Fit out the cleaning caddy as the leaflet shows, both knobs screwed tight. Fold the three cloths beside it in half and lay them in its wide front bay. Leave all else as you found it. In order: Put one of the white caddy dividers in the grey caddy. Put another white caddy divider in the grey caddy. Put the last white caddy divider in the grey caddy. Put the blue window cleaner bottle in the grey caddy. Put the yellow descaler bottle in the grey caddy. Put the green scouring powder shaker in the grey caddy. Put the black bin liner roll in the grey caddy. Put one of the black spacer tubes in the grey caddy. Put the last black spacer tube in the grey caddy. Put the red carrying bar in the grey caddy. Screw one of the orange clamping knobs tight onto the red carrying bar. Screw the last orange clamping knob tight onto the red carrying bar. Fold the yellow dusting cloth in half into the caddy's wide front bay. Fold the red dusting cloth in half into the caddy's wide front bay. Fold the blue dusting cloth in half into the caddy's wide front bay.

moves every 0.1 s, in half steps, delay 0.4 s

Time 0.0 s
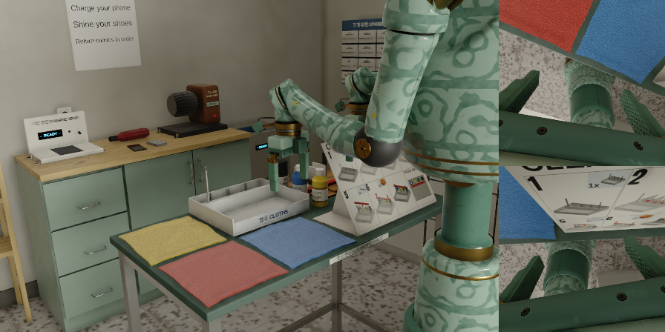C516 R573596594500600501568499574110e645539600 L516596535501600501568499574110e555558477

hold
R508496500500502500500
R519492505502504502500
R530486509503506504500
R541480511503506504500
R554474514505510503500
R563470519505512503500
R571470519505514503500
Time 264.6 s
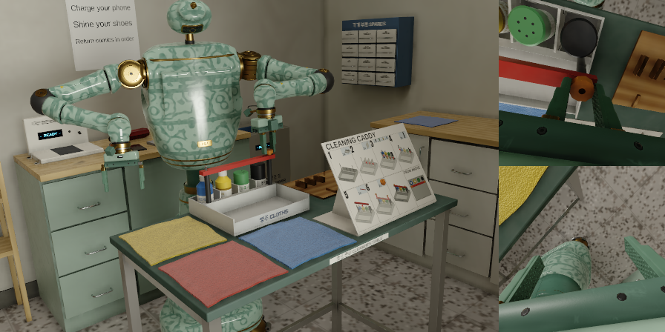C516 R380628636501599483400500492110e313552663 L506609666502600500580498560029e563551710

L500498500
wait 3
L500498500500508500500
L500498500500520500500
L500498500500528500500
L500498500500530500500
L500498500502532500500
L500498500502532500500
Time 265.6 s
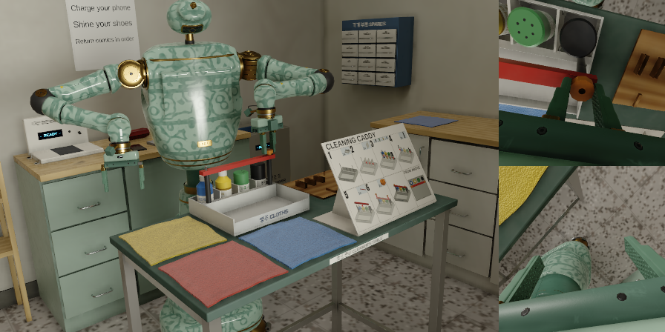C516 R380628636501599483400500492110e313552663 L506609666502600500582498557029e563551710

L500498500502532500500
L500498502502532500500
L500498502502532500500
L500498502502532500500
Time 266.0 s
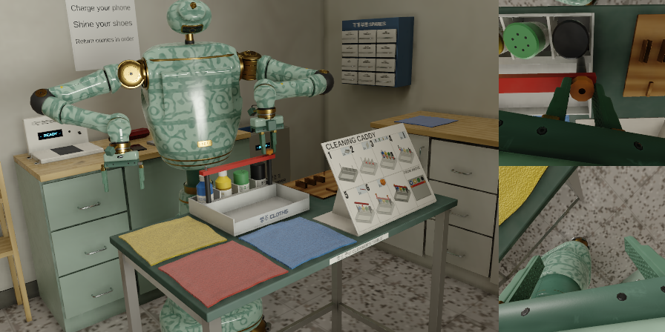C516 R380628636501599483400500492110e313552663 L506609666502600500593499537029e563552710

L500498502502530500500
L500498502502530500500
L500498502502532498500
L500498502502532498500
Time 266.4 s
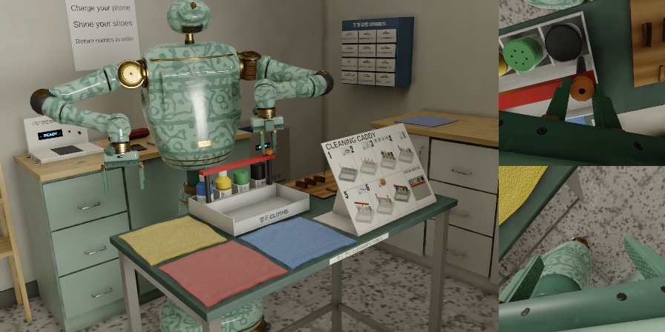C516 R380628636501599483400500492110e313552663 L506609666501600500599499514029e563553711

L500498502502532498500
L500498502502532498500
L500498502502532498500
L500498502502530498500
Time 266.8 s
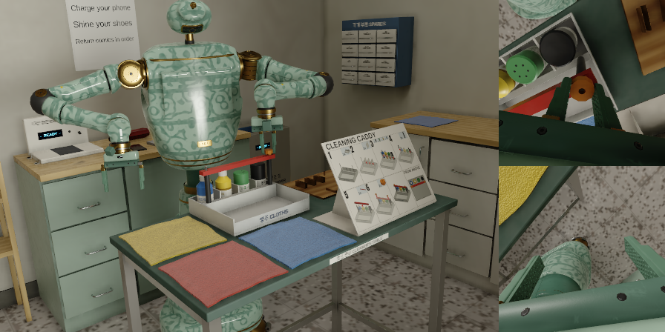C516 R380628636501599483400500492110e313552663 L506609666501600500600499491029e562554711

L500498502502524498500
hold
hold
hold
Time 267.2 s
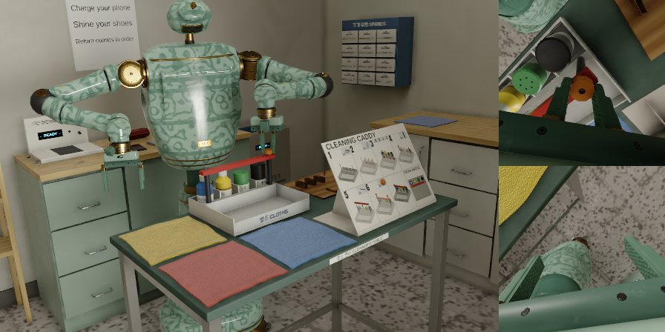C516 R380628636501599483400500492110e313552663 L506609666501600500595499468029e562555712

L500498502502518498500
L500498502502548498500
L500498502502570498500
L500498502504578497500
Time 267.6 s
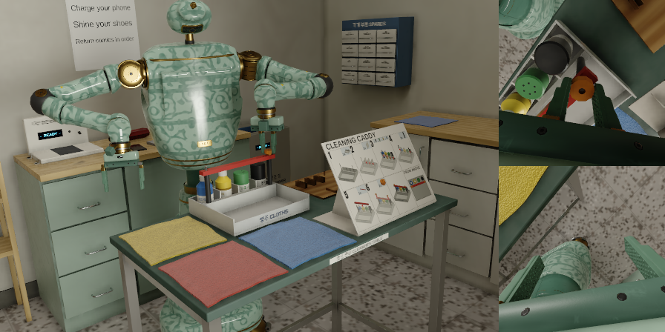C516 R380628636501599483400500492110e313552663 L506609666501600500592499461029e562556712

L500498502504580497500
L500498502502580500500
L500498500502562500500
L500498502502530500500
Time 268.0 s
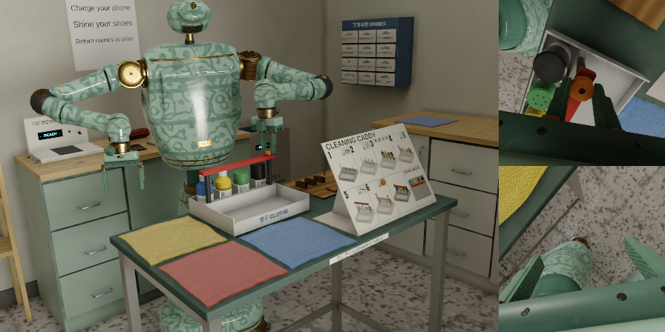C516 R380628636501599483400500492110e313552663 L506609666501600500572499430029e562557712

hold
hold
hold
L500500502500500500516
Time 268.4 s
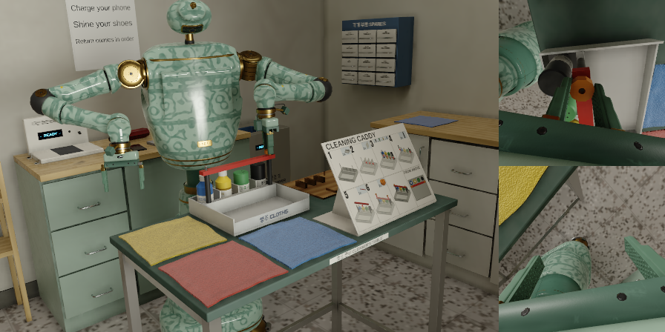C516 R380628636501599483400500492110e313552663 L506609666502600500530499405029e561559712

hold
hold
hold
hold
hold
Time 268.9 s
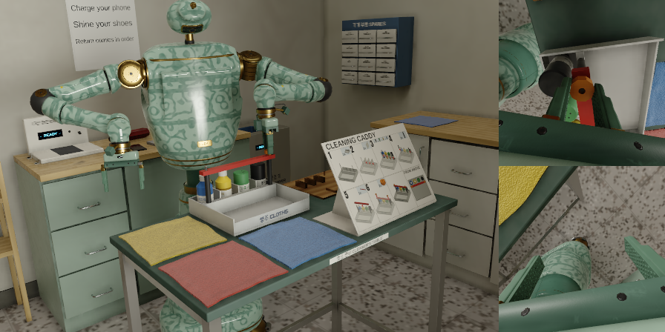C516 R380628636501599483400500492110e313552663 L506609666502600500529499404034e561560712

L500498500500474500500
L500498500498426500500
L500498500496390501500
L500500500496380501500
L500500500498378500500
L500498500498378500500
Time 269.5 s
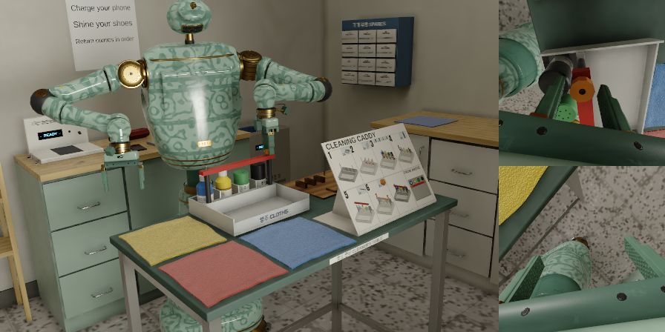C516 R380628636501599483400500492110e313552663 L506609666502600500536500407045e561559712

L500498500496378501500
L500498502496378501500
L500500502498376500500
L498500502498380500500
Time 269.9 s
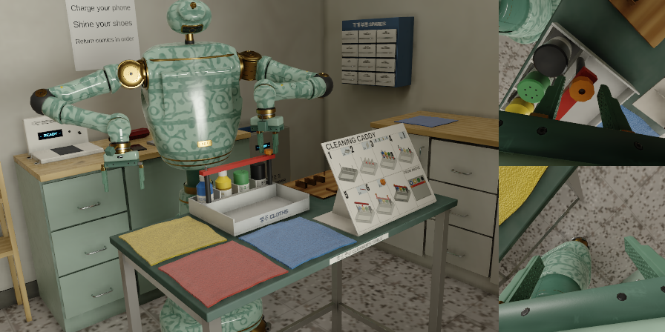C516 R380628636501599483400500492110e313552663 L506609666502600500593498464045e562555711

L498500500498378500500
L500498500498378500500
L500498500498376500500
L500498502498378500500
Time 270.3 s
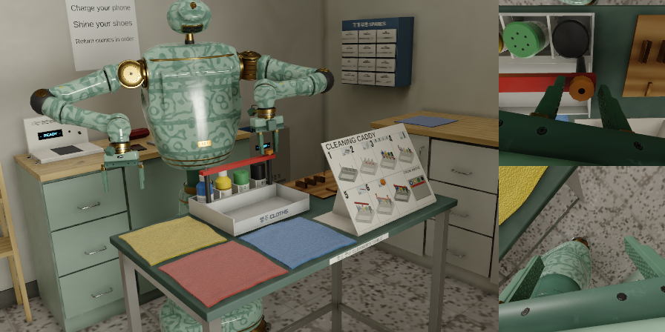C516 R380628636501599483400500492110e313552663 L506609666502600500586498551045e563550710

L500500500498402500500
L500498500498452500500
L500500500500488500500
L500498502
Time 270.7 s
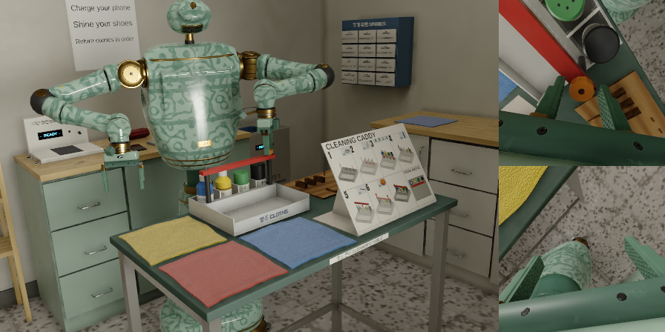C516 R380628636501599483400500492110e313552663 L506609666502600501515499599045e563546709

hold
hold
L500500500
hold
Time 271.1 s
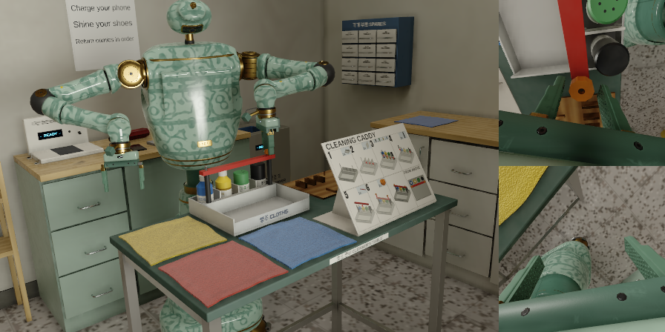C516 R380628636501599483400500492110e313552663 L506609666501600501470500595045e563544709

hold
L500500500500500500494
hold
L498498500500500500494
hold
L500500502500500500494
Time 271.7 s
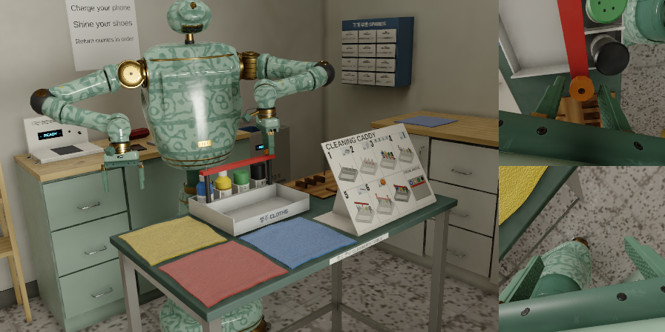C516 R380628636501599483400500492110e313552663 L506609666502600501471500596045e563544709

L500500502
L500500502500500500494
hold
hold
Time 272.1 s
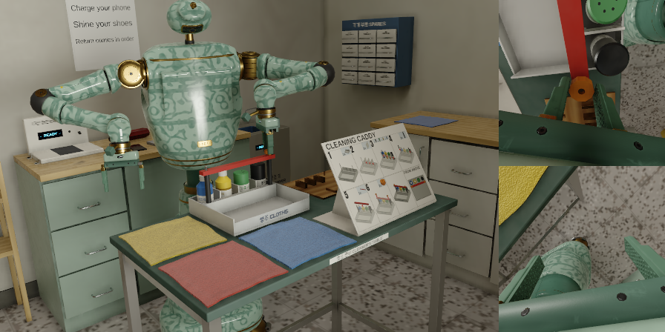C516 R380628636501599483400500492110e313552663 L506609666502600501471499596033e563544708

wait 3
L500500500
hold
hold
L500500500500518500500
L500500502500550500500
L500500502502572500500
L500500502502580500500
L500500502502582500500
L500500502504582499500
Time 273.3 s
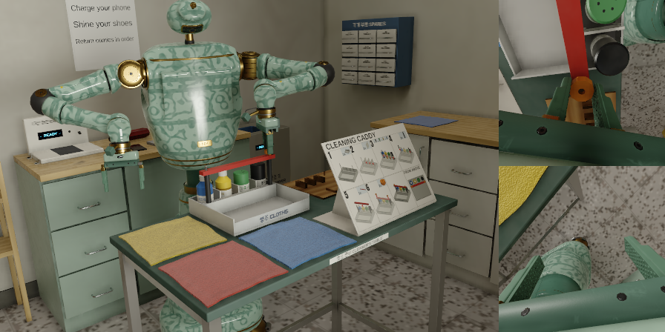C516 R380628636501599483400500492110e313552663 L506609666502600501475500597029e563544708

L500500502504580497500
L500500500504582497500
L500500500504582499500
L500500502504582499500
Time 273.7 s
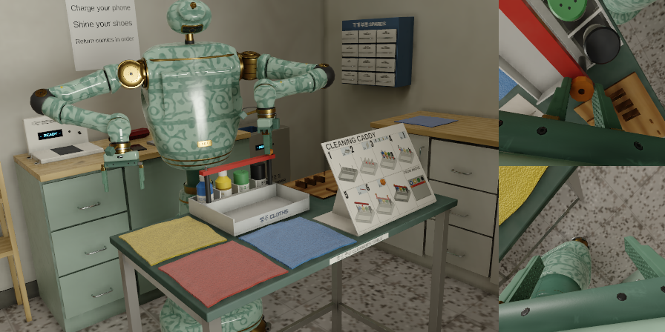C516 R380628636501599483400500492110e313552663 L506609666501600500531500595029e563546709

L500500502504584497500
L500500502504582497500
L500500500500470500500
hold
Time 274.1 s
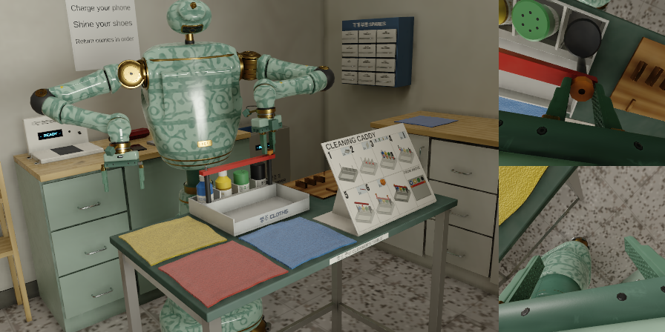C516 R380628636501599483400500492110e313552663 L506609666502600500578499562029e563549710

hold
hold
hold
L500500500500500500516
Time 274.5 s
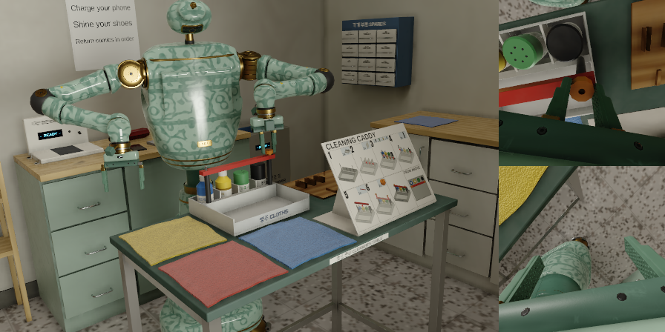C516 R380628636501599483400500492110e313552663 L506609666502600500594499535029e563550710

hold
hold
hold
hold
hold
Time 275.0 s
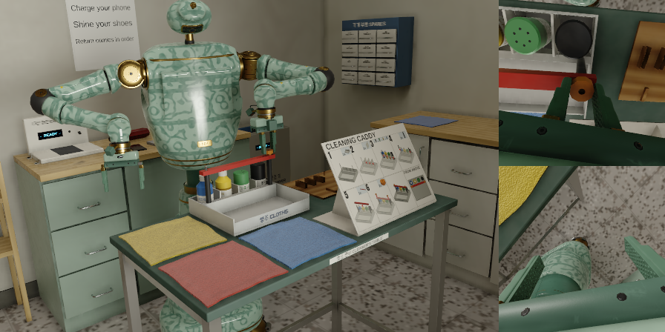C516 R380628636501599483400500492110e313552663 L506609666502600500588499548031e563549710

L500498500500476500500
L500498500498430500500
L500500502498398500500
L500500502498388500500
L500498500496386501500
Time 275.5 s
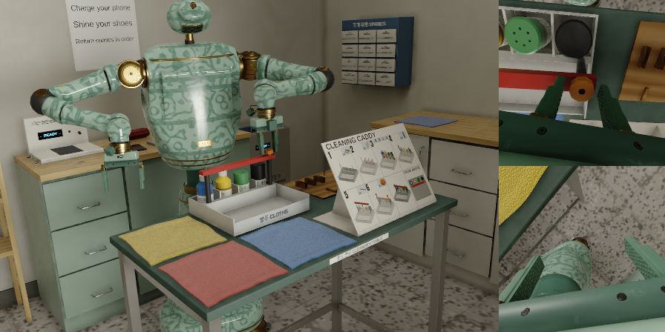C516 R380628636501599483400500492110e313552663 L506609666502600500587499549045e563549710

L502498500498412500500
L502500500500456500500
L500500500500488500500
hold
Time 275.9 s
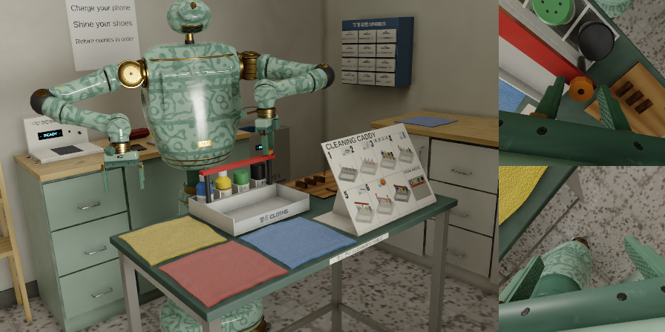C516 R380628636501599483400500492110e313552663 L506609666501600500532499595045e563546709

hold
hold
L500500500500500500494
hold
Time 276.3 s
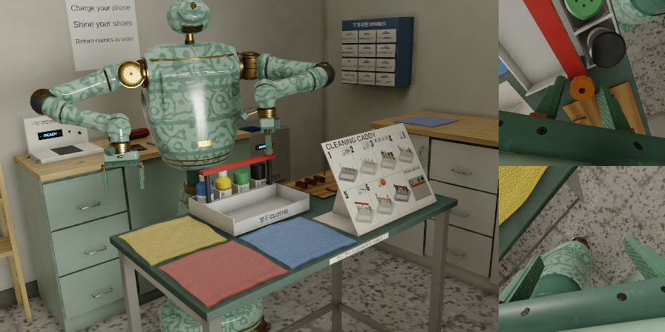C516 R380628636501599483400500492110e313552663 L506609666501600500503500600045e563545709

L500498502500500500494
hold
L500500500500500500494
L498500500
hold
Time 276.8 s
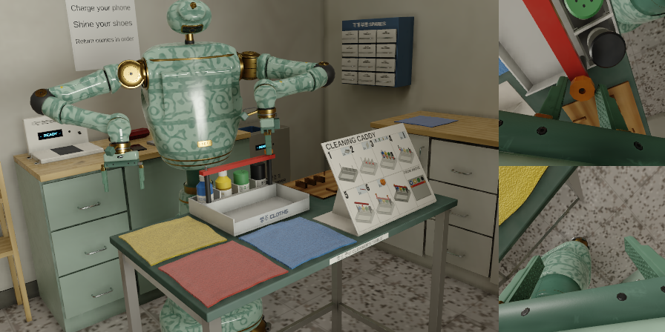C516 R380628636501599483400500492110e313552663 L506609666501600500503500600033e563545709

hold
L500500500500500500494
hold
hold
hold
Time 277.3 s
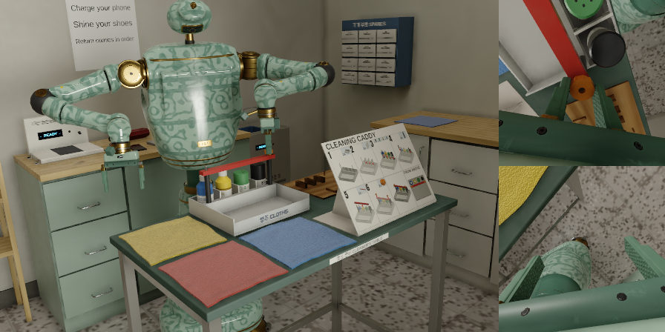C516 R380628636501599483400500492110e313552663 L506609666501600500503500600031e563544709

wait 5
L500500500500504500500
L500500500500514500500
L500500500500522500500
L500500500500524500500
L500500500500522500500
L500500500500516500500
L500500500500512498500
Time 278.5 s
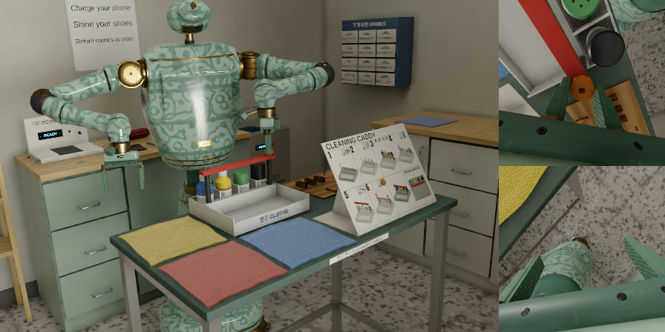C516 R380628636501599483400500492110e313552663 L506609666501600500509500600031e563545709

L500498500500508498504
L500498500500508500500
L500498500500510500500
L500498500500516500500
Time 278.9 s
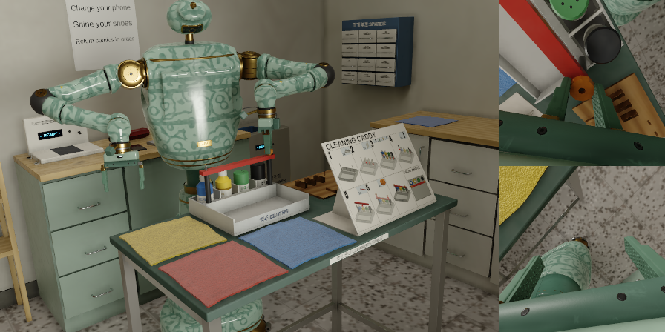C516 R380628636501599483400500492110e313552663 L506609666501600500522500598030e563545709

L500500500500522500500
L500500500500520500500
L500500500500514500500
L500498502500512500500
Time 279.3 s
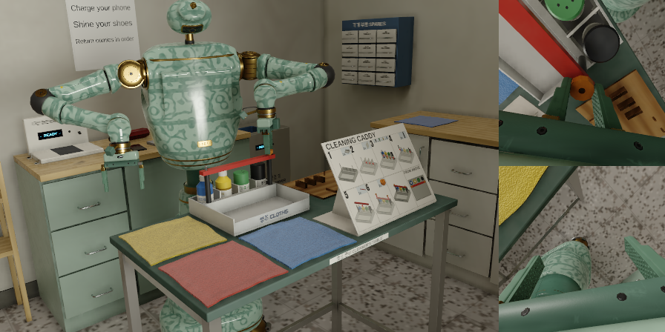C516 R380628636501599483400500492110e313552663 L506609666502600500528499596029e563545709

L500498502500510500500
L500500502500510500500
L500500500502510500500
L500500500502510500500
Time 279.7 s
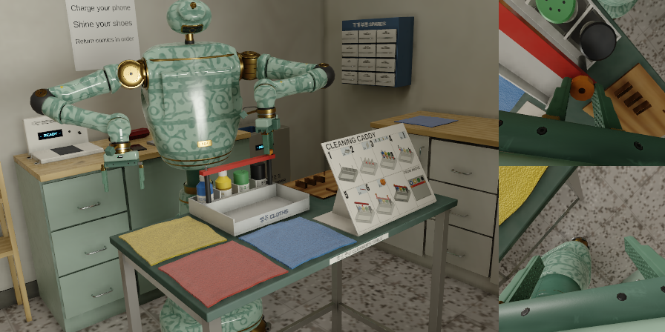C516 R380628636501599483400500492110e313552663 L506609666502600500539500592029e563546709

L500498500500510500500
L500498502500510500500
L500500500500498500500
L500500500500494500500
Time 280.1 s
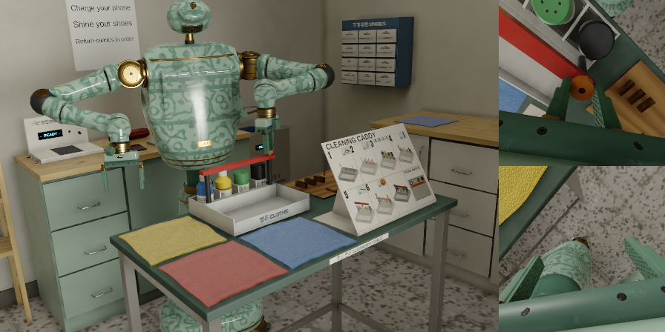C516 R380628636501599483400500492110e313552663 L506609666502600500544499590029e563546709

hold
hold
hold
L500500500500500500516
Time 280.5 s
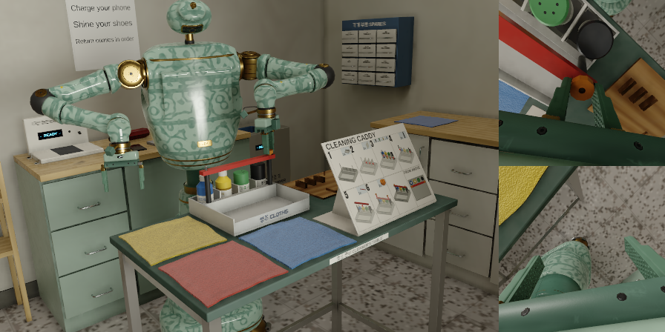C516 R380628636501599483400500492110e313552663 L506609666502600500546499589029e563546709

hold
hold
hold
hold
hold
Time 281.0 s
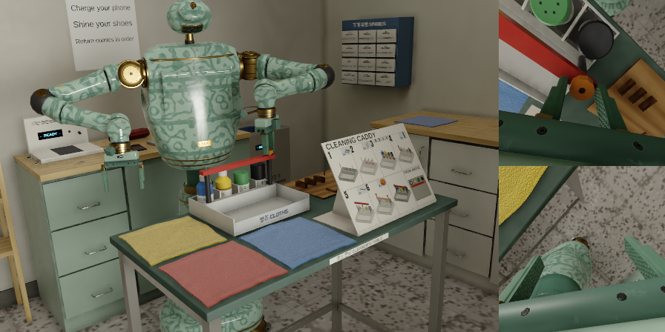C516 R380628636501599483400500492110e313552663 L506609666502600500546499589045e563546709

L500498500500474500500
L500498502498426500500
L498500502498416500500
L498500500498452500500
L500500500500488500500
hold
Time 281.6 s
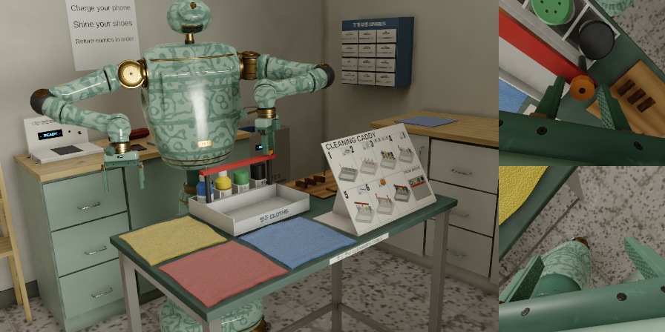C516 R380628636501599483400500492110e313552663 L506609666502600500540499592045e563546709

hold
hold
L498498500500500500460
L498498500500500500460
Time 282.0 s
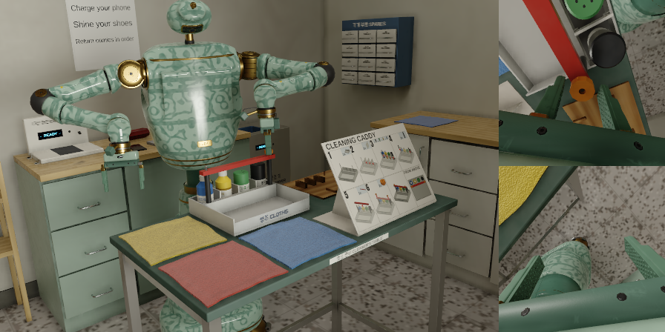C516 R380628636501599483400500492110e313552663 L506609666502600500502500600045e563544709

L500500502500500500460
L500500500
hold
hold
hold
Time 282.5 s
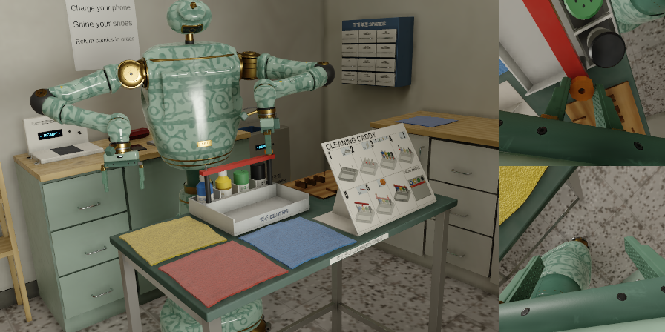C516 R380628636501599483400500492110e313552663 L506609666502600500502500600031e563544709

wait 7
L500500500500504500500
L500500500500514500500
L500500500500522500500
L500500500500498500500
hold
hold
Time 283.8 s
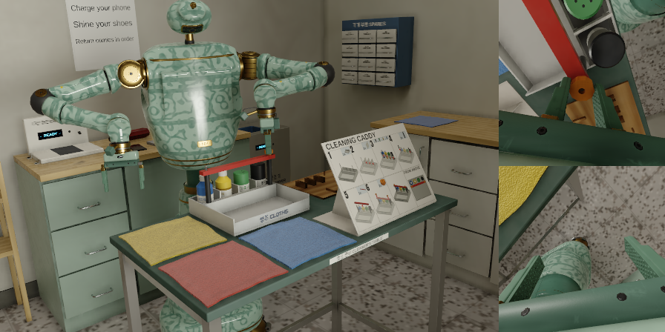C516 R380628636501599483400500492110e313552663 L506609666502600500504499600031e563544709

hold
hold
L500500500500498500514
hold
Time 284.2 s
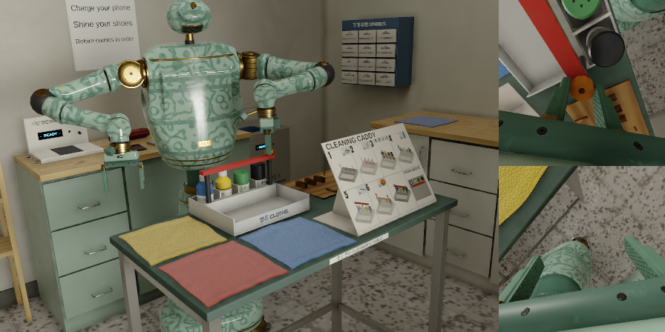C516 R380628636501599483400500492110e313552663 L506609666502600500506499600031e563544709

hold
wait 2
L500498500500500500460
L500498500500500500460
L500500500500500500467
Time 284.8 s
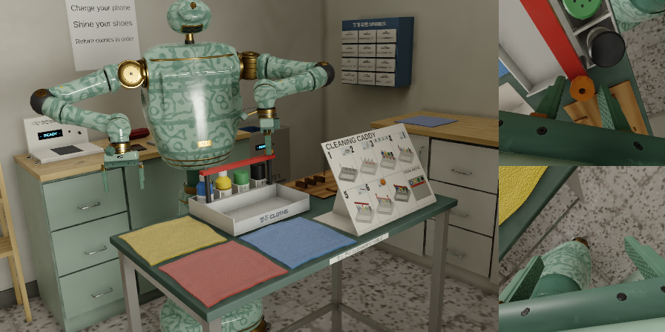C516 R380628636501599483400500492110e313552663 L506609666502600501505499600045e563544709

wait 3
L500500500500504500500
L500500500500508500500
L500500500500512500500
L500500500500512500500
L500500500500510500500
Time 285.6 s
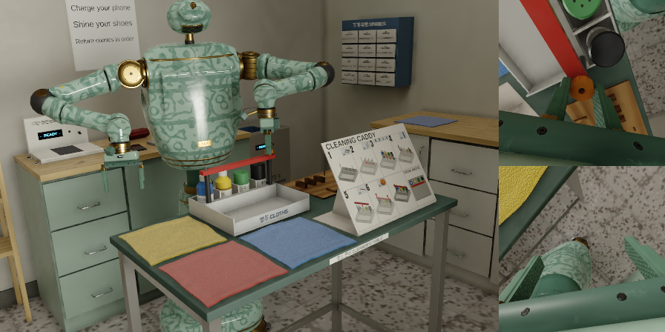C516 R380628636501599483400500492110e313552663 L506609666502600501505499600031e563544709

L500500500500508500500
L500500500500508500500
hold
L500500500500506500500
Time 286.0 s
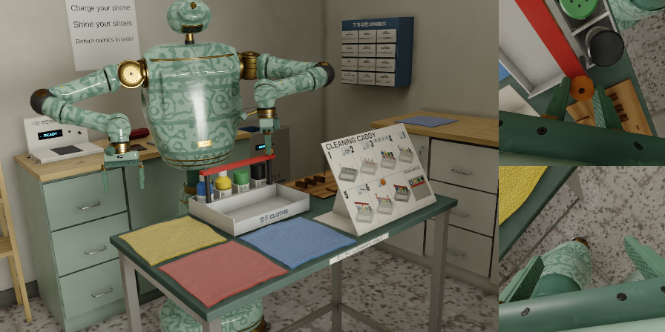C516 R380628636501599483400500492110e313552663 L506609666502600501509499600031e563544709

L500500500500508500500
hold
L500500500500506500500
L500500500500506500500
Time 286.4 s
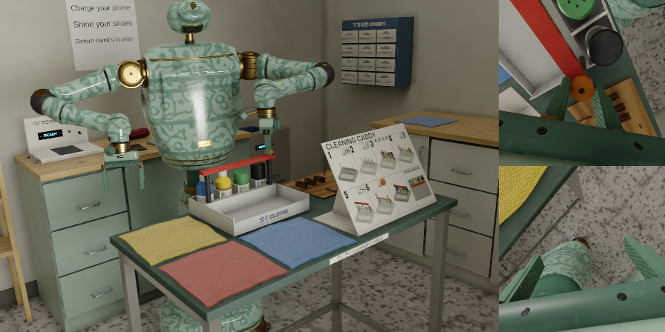C516 R380628636501599483400500492110e313552663 L506609666502600501512499599031e563545709

L500500500500508500500
hold
L500500500500508500500
L500500500500510500500
